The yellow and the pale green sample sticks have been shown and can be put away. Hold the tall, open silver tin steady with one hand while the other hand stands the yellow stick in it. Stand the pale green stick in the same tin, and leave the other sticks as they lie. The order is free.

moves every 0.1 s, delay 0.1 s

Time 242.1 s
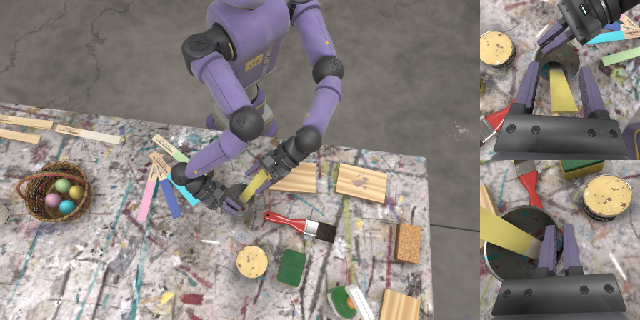C568 R497751310576550459453499412007e502696352 L506730324430559460451501587044e556707397

hold
L501497504
L504495505
L510491508
L516486512
R501498502 L521482514
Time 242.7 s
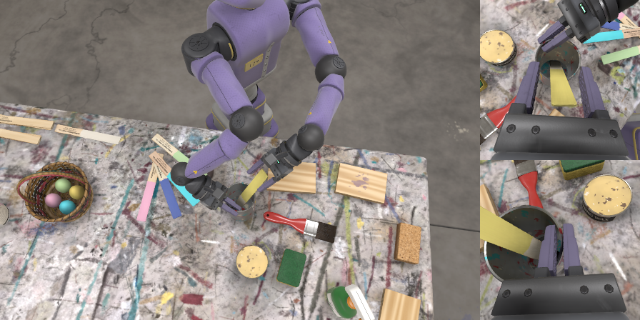C568 R497751310576550459453499412007e502696352 L509727326430559460451501587044e562706399

R501494502 L525478516
R498488501500502500500 L528476518
R494483498500504500500 L528476519
R486484492500509500500 L524479516e513496509
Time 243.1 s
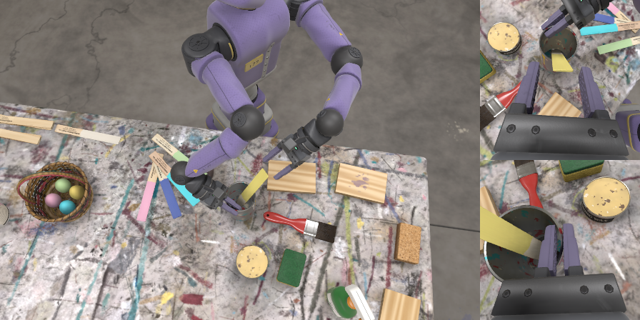C568 R497749310576550458452499412007e502695353 L519719332430559460451501587044e570703403

R475489485499516500500 L517485512
R467494480499522500500 L509492507
R461497477500525500500 L503496504
R458498476500526500500
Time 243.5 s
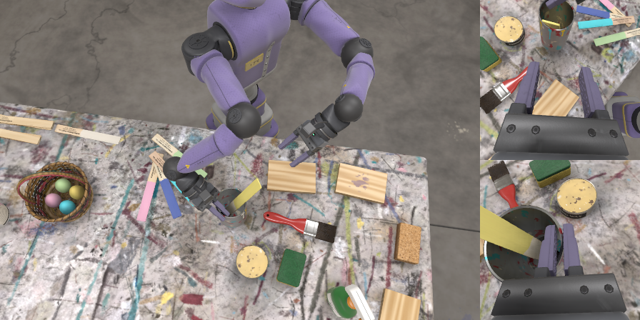C568 R487744303565550442434499425007e499691352 L527712336430559460451501587044e575702407

R458498476500527500500
R458498477500528501500e489498496
R458498477500527501500e489499496
R457499478500527500500e490503496
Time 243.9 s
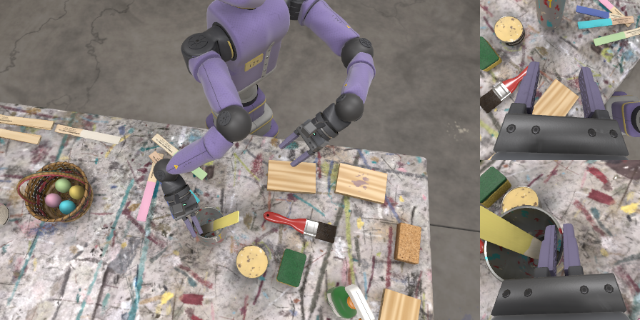C568 R468744292537550422410499457007e494690349 L527712336430559460451501587044e575701407

R457499478500527500500e489503496
R457498478499527500500
R457497479499528500500
R457498481500528500500
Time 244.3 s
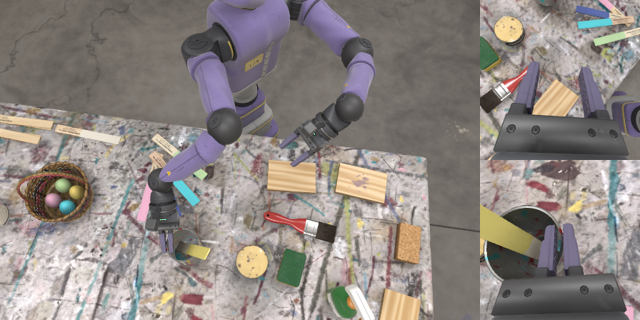C568 R449744280503550414400499496007e489691348 L527712336430559460451501587044e575702407

R458499481500527500500e481508495
R463502484500523500500
R471507488500518500500
R481510493499512501500
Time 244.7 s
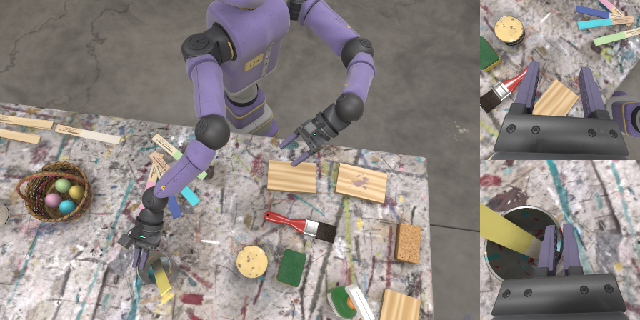C568 R431744271470551419406499534007e481694345 L527712336430559460451501587044e575702407

R492512499499506501500e494524498
R499511502500502500500e499520500
R501507503
R500503503
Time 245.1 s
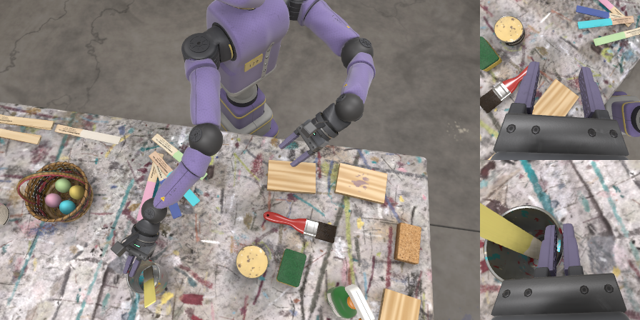C568 R426750268461550423411499545007e477703345 L527712336430559460451501587044e575702408

hold
hold
R501499503
hold
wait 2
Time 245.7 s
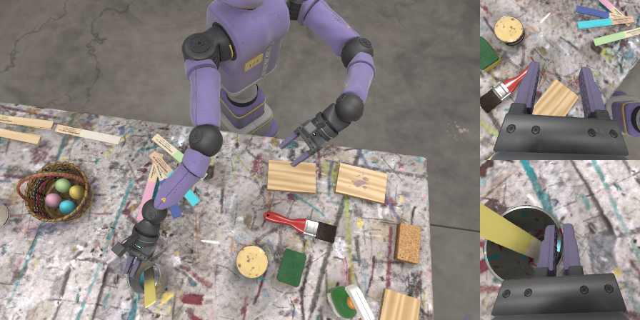C568 R426751268461550423411499545007e477703345 L527712336430559460451501587044e575702407

L501500503
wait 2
L500499503
hold
R501499503500500500539
hold
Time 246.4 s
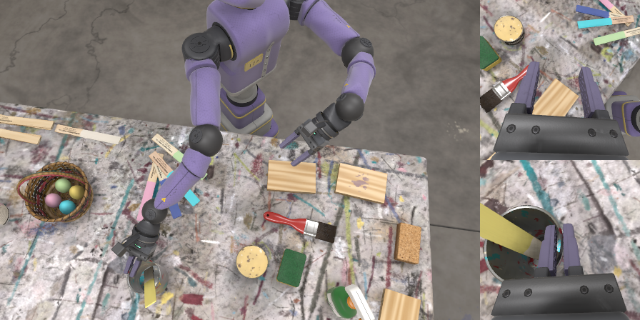C568 R426751268461550423411499545008e477703345 L527712337430559460451501587044e576702408

hold
hold
R500499503
hold
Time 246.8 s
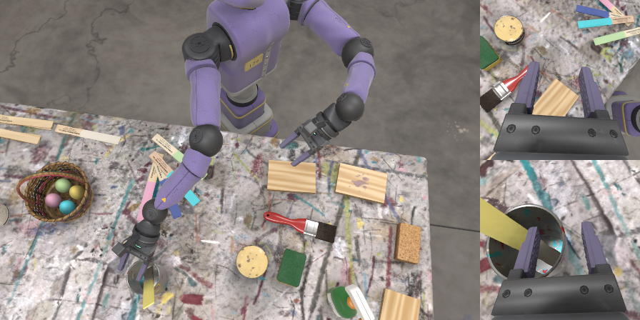C568 R426751268461550423411499545046e477703345 L527712337430559460451501587044e576702408

hold
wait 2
R501495504
R502490507
R504482511
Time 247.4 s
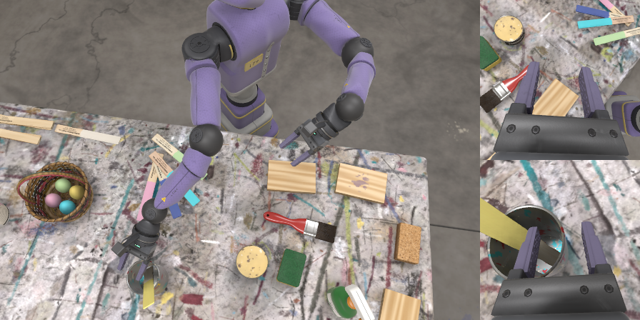C568 R426750269461550423411499545046e477703345 L527712337430559460451501587044e576702408

R505476515
R506473525
R507473534
R507472539500501500500
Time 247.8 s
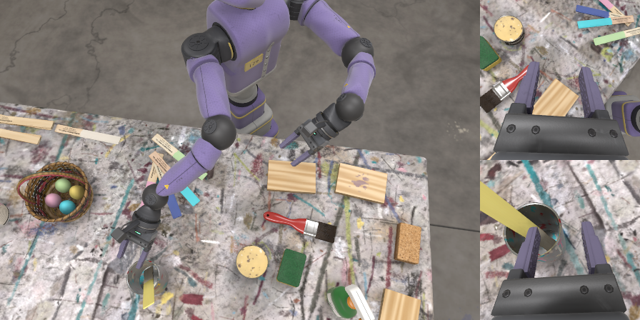C568 R429738279461550423411499545046e489693347 L527712337429559460451501587044e576702408

R507472541501501499500e522471513
R506468538503502498500e514461516
R506464534505504497500e507454520
R507462533507506496500
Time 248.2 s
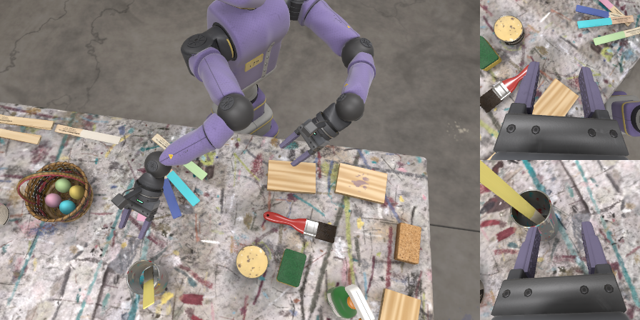C568 R432724295460554426412499548046e496676355 L527712337429559460451501587044e576702408

R508463534508508495500
R509471538509510494500
R510482541509512494500e500465537
R511500541507515495500
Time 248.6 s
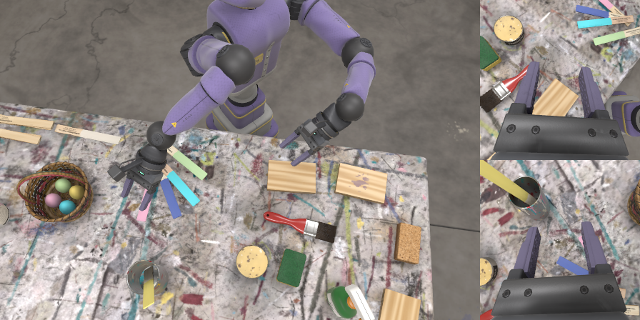C568 R436711311455567441420500560046e496655372 L527712337429559460451501587044e575702408

R512519540506518495500
R513533536505520495500
R512540532504521496500
R511544529503521497500
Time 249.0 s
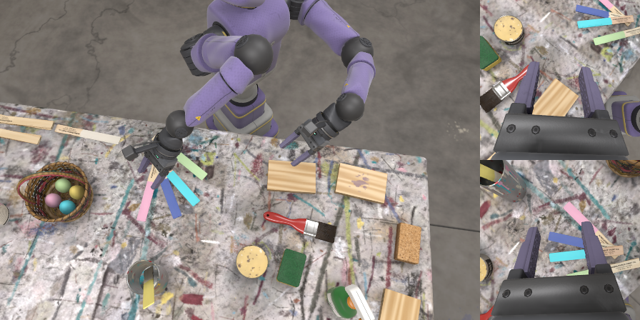C568 R441724326446574460441500581046e508663373 L528712337429559460451501587044e575702407

R511545527502522498500
R513545526501525499500
R514544525500528499500e524552499
R514541524499529500500e512536499
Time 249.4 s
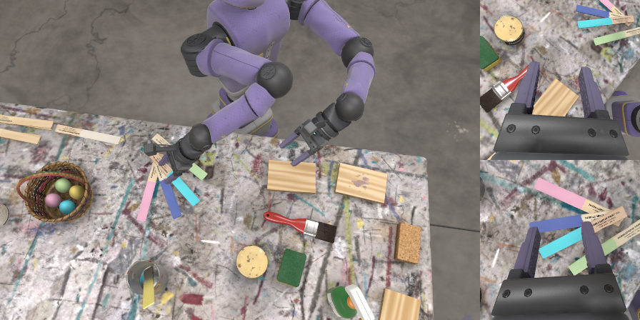C568 R447744337436575484475499597046e520683372 L528712337430559460451501587044e575702407

R514537522499530501500e505528497
R516535521500532503500e504533497
R518534521500535504500e502539497
R519531520500536504500e498536495
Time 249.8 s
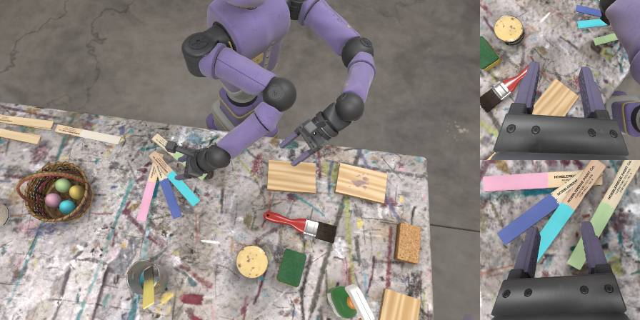C568 R454761346433572516523499597046e522698371 L527712337430559460451501587044e575701408

R519528518501535504500e492529490
R516521513501528503500e490520489
R511513509500519501500e492513492
R506506506500510500500
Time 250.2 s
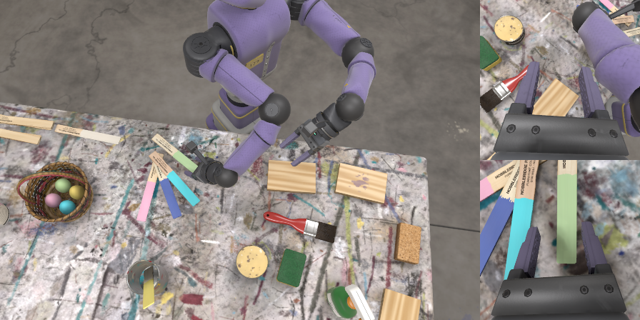C568 R460770351440568543558500581046e519706368 L528712337430559460451501587044e575702407

R502501503500504500500
hold
hold
hold
hold
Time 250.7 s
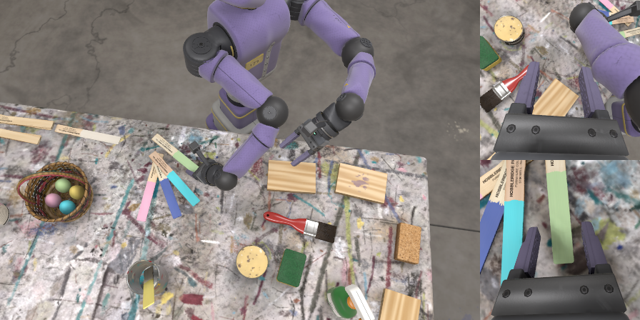C568 R461771352443568547563500578046e518708367 L527712337430559460451501587044e575702407

R500499500
R499499500
hold
hold
R495501506498500498500
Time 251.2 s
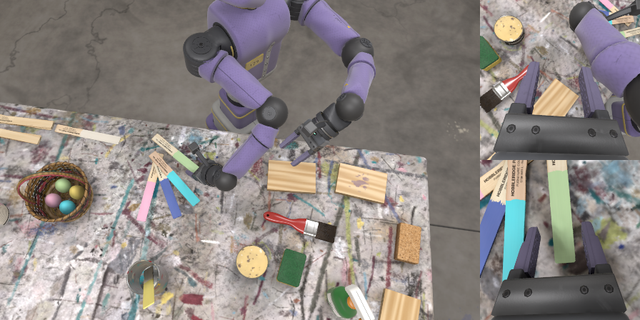C568 R461771352443568546563500578046e518708366 L527712337430559460451501587044e575702407

R489504511497500497500
R485507515496500496500
R483509516496500496500
R488510511497500497500
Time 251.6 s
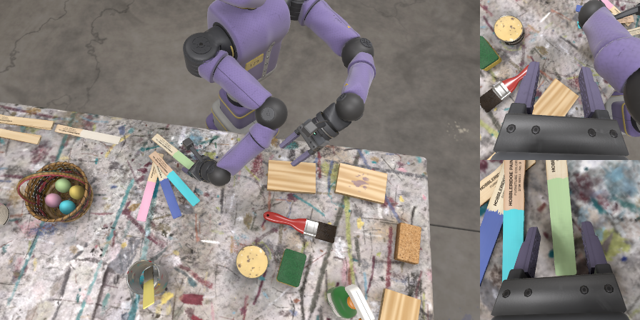C568 R456774356447573543563500577046e516707365 L527712337430559460451501587044e575702407

R496510505
hold
R500501502
hold
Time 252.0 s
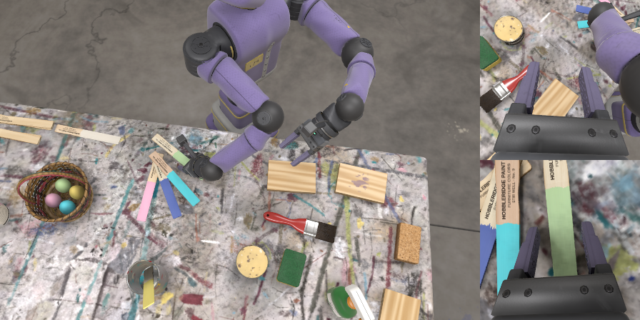C568 R454777358448574542563500577046e515709364 L528712337430559460451501587044e575702407

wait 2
R500500501
R500502501500501500500
R500503502
R500502502
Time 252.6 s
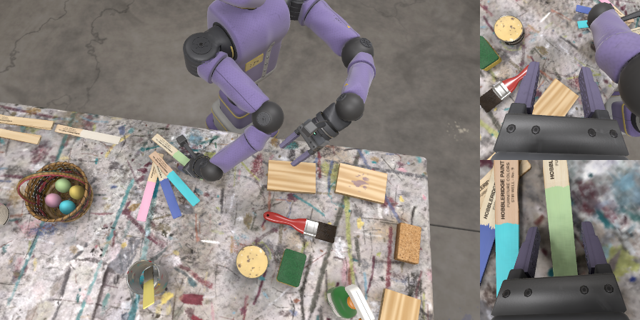C568 R454778358449574543564500577046e515710364 L527712337430559460451501587044e575702407

R500502501
R500503501
R500499501
hold
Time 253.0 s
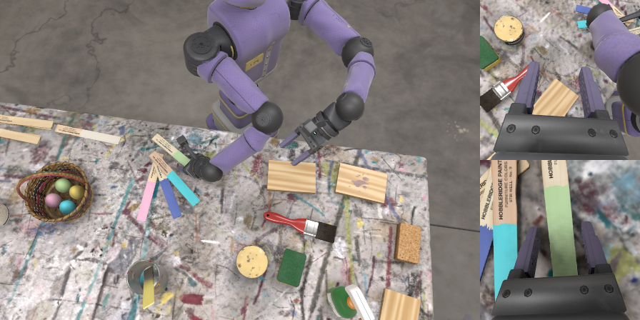C568 R454778358448574543564500577046e515710364 L528712337430559460451501587044e575702407

hold
hold
hold
hold
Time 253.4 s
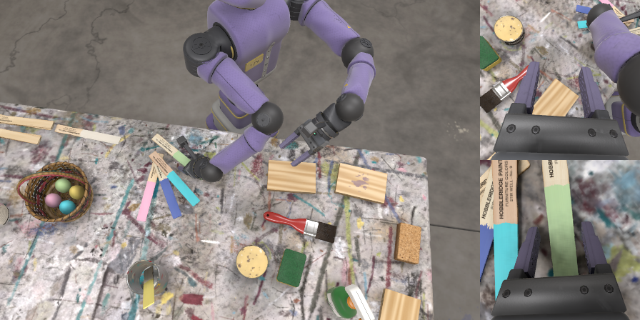C568 R454778358449574543564500577046e515710364 L527712337430559460451501587044e575702407

R500499502500500500460
R500499502500500500460
R500499501500500500460
R500499501500500500461
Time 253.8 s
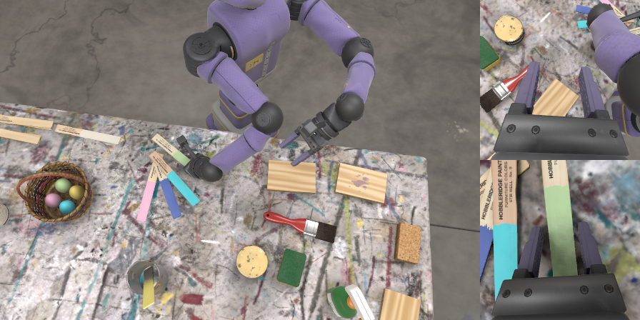C568 R454778358449574543564500577032e515710364 L527712337430559460451501587044e575702407

hold
hold
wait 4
R500494502
R500488502
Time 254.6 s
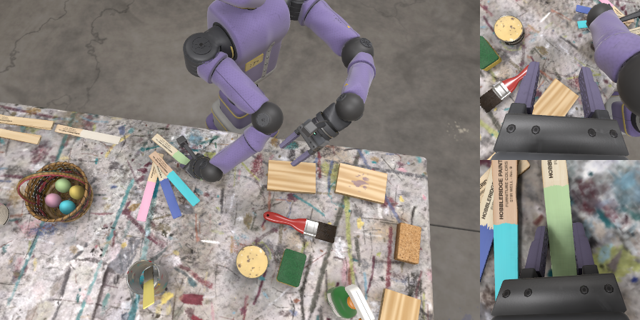C568 R454777358449574543564500577028e515709364 L527712337430559460451501587044e575702407

R500481502
R500477502
R500480502
R500485501
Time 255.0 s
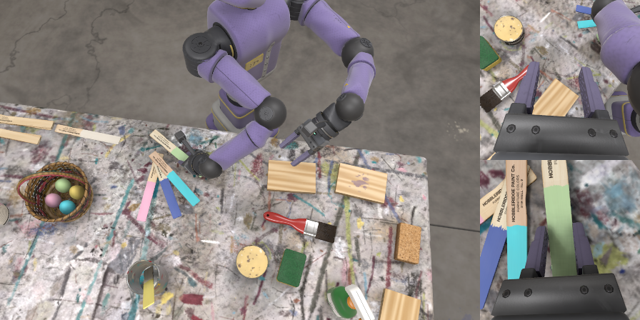C568 R454769358449575543564500577028e517704365 L527712337430559460451501587044e575702407

R500492501500500500500
hold
hold
R499492498497501502500
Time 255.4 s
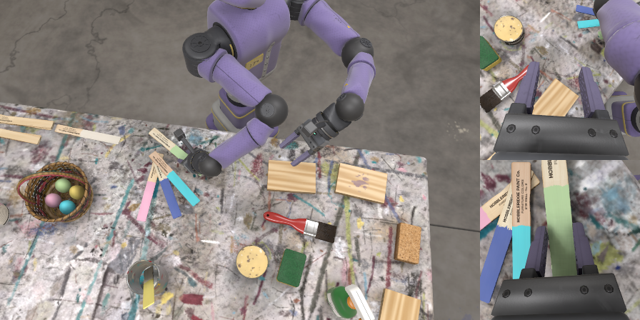C568 R454767358449574543564500577028e517702365 L527712337430559460451501587044e575702407

R497482492494501505500
R496471486491502510500
R495461480487504513500
R494455475483504514500e507489509
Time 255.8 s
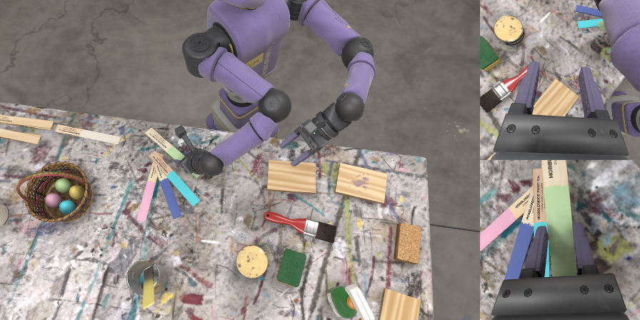C568 R453758353442573536565515574028e519700367 L527712337430559460451501587044e575702407

R493452473481504514500e504482506
R493451472478504513500e500475505
R493452470476503512500e498474504
R492453468474503511500e497478503
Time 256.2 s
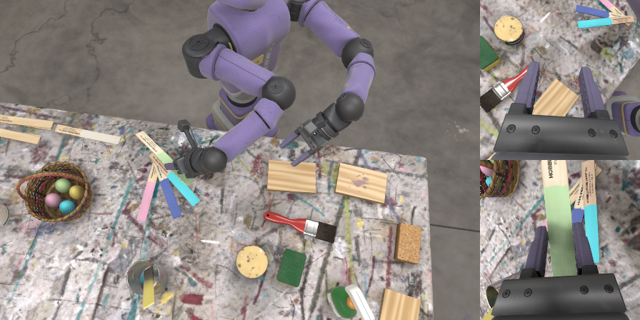C568 R450737340430570518564548560028e521691370 L527712337429559460451501587044e575702407

R492454466470503509500e497484502
R493457464467503506500e497489501
R494460461464502503500
R493466459462501499500
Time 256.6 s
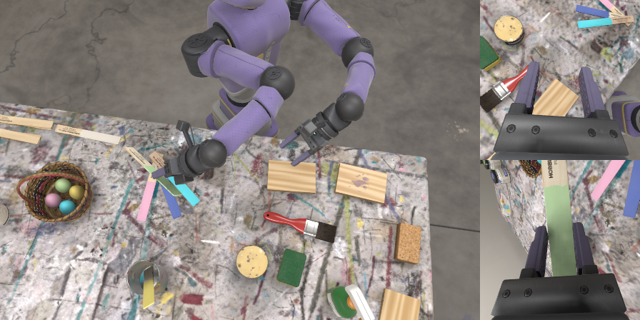C568 R447716322424563486560577521028e519682371 L527712337430559460451501587044e575702407

R493472459461500495500
R495479459462500491500
R496485460463499487500e483483491
R496491461464498483500e475473492
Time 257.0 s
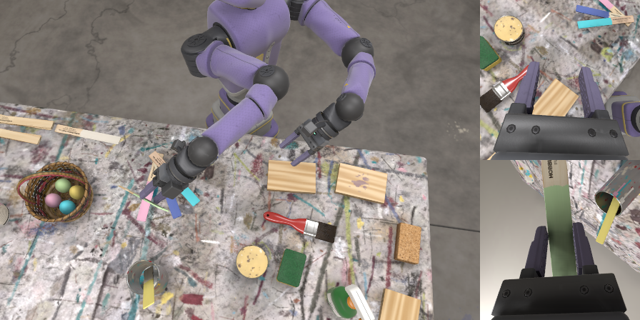C568 R445707305430557457568571483028e515678369 L527712337430559460451501587044e575702407

R496496462466497479500
R494502465470497477500
R496505468475497476500e402452498
R499508470480496476500e406480495
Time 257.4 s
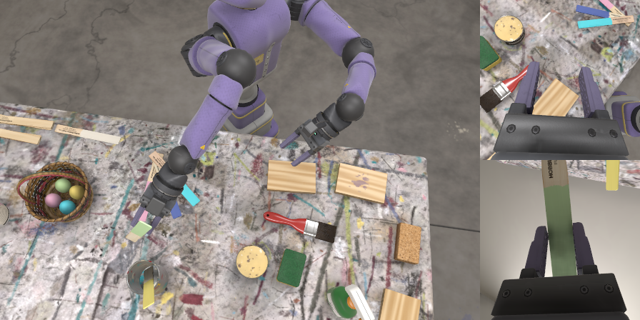C568 R442707288449550430586532460028e495660366 L528712337429559460451501587044e575702407

R500512472486496479500e432508488
R498521476495497485500e467521481
R495529481504499490500e501528474
R493536485510500492500e530539467
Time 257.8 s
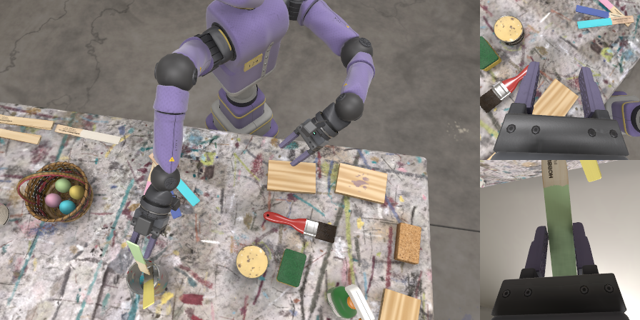C568 R440717275466553423592501461028e467661359 L527712337430559460451501587044e576702408

R494538487513500493500e540553465
R499537491514499493500e526556472
R499538498516499493500
R498531501512500495500
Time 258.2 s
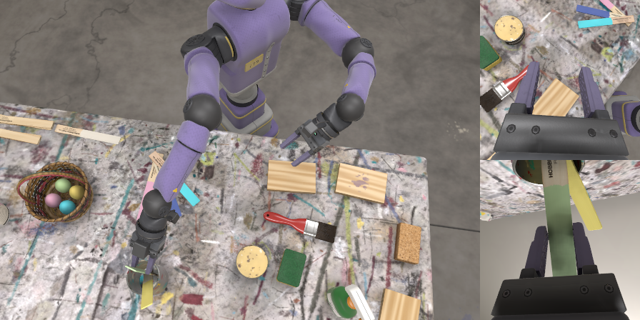C568 R439732270472570434592500461028e477677349 L528712336430559460451501587044e576702408

R499523503508500497500
R501513504
R501506503501500499500
hold
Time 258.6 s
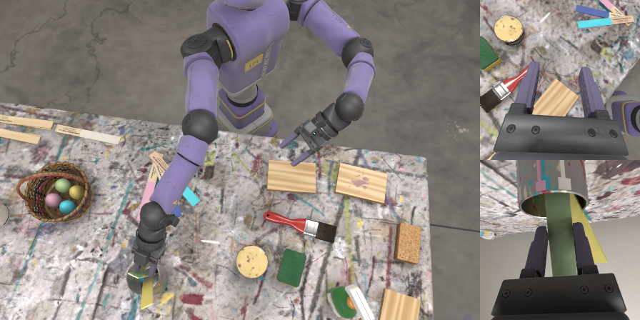C568 R439741269475578442592500461028e475689346 L527712337430559460451501587044e576702408

hold
hold
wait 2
R501498505
hold
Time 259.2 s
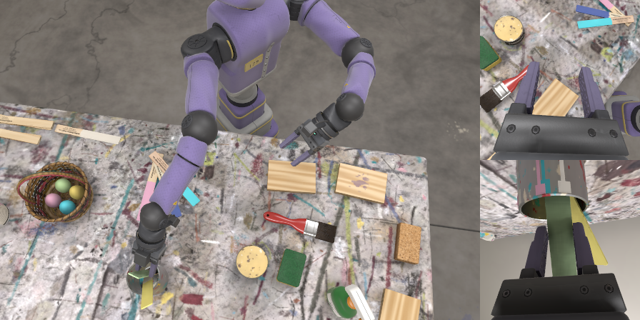C568 R439741269476578442592500461028e475689346 L527712337430559460451501587044e576702408

hold
R500499504
hold
R500499504500500500516
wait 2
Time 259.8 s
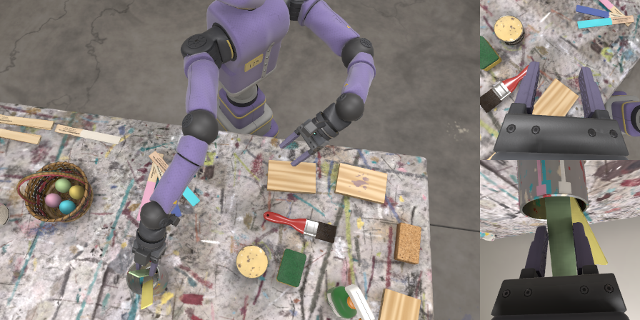C568 R439741270476578442592500461028e475688346 L527712337430559460451501587044e576702408

hold
hold
hold
hold
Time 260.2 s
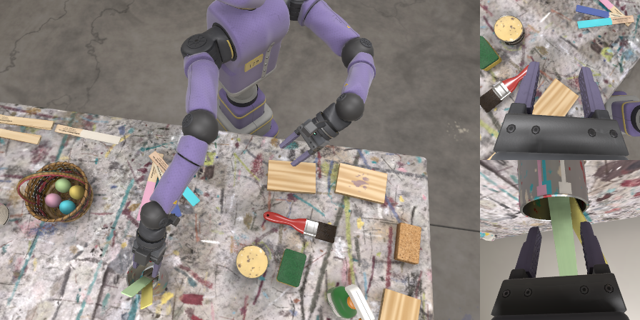C568 R439741270476578442592500461044e475688346 L527712337430559460451501587044e576702408

R501496505
R502493507
R504488511
R506482515
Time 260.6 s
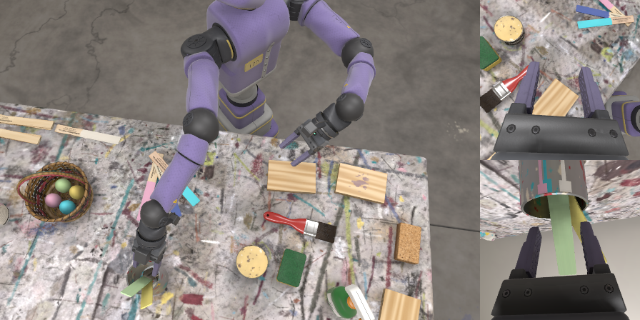C568 R439740271476578442592500461044e477684347 L527712337430559460451501587044e576702408

R508476520
R509472523
R509471524
R509471523
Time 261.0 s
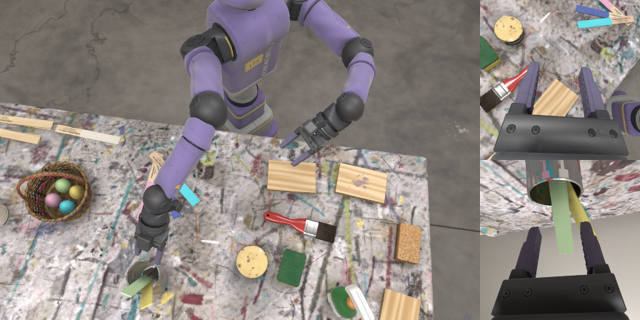C568 R443729279476578442592500461044e483671353 L527712337429559460451501587044e576702408

R507476519
R505483514
R503491508
hold
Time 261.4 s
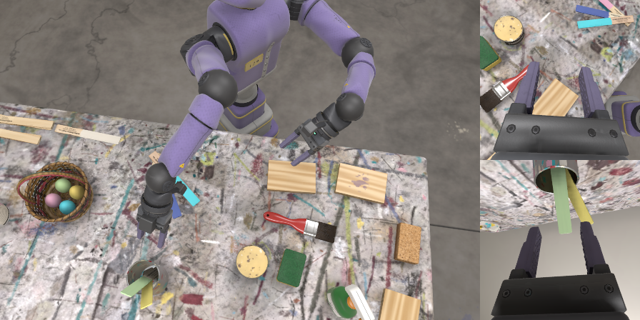C568 R445720286476578442592500461044e487665358 L527712337429559460451501587044e575702408

R500499502
hold
hold
hold
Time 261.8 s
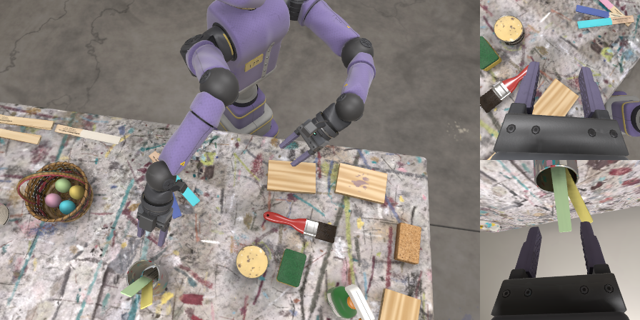C568 R445720286476578442592500461044e487665358 L527712337430559460451501587044e576702408

hold
hold
hold
hold
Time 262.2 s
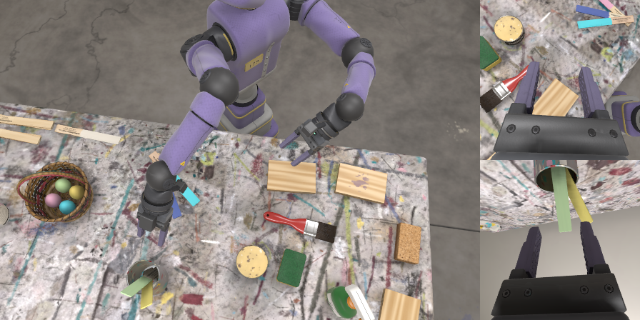C568 R446720286476578442592500461044e487665358 L527712337430559460451501587044e576702408

R500499502
